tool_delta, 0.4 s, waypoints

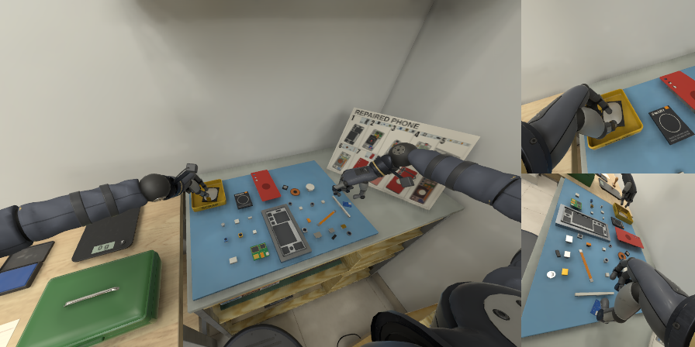R 320 507 416, -3 100 -6, -98 -1 17, 26, tips 17 19 107, 16 76 109, 6 44 74, -10 40 66, -22 39 60. L -210 500 440, 45 88 15, 31 0 -95, 6, tips 15 -32 125, 16 -62 126, 7 -44 74, -10 -40 66, -21 -39 59. Base. Camera 1458, 0 68 73, 100 0 0

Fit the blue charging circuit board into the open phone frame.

R491489506503499441493t500504499i500490499m500500500r500500500l500500500 L500500500500500500499t500500500i500501499m500500500r500500500l500500500 B500500500
